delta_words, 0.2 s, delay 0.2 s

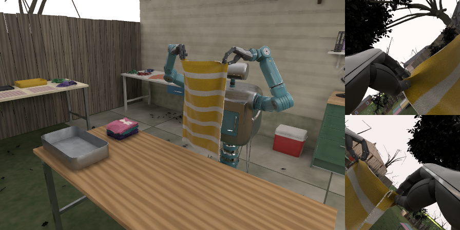R 66 139 1370, 16 62 -77, 13 -79 -60, 1, tips 17 42 122, 20 58 125, 4 58 124. L 282 139 1192, -72 64 -26, 60 77 22, 0, tips 16 -42 123, 22 -57 126, 4 -56 125. Base. Camera 1576, 1 34 94, 100 -2 0

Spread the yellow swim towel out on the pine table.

R right 5 down 1 away 6 tipaway 0 close 1t500508497i500491497m500497499 L right 5 down 1 away 5 cw 1t500490496i499510496m500504498 B500500500
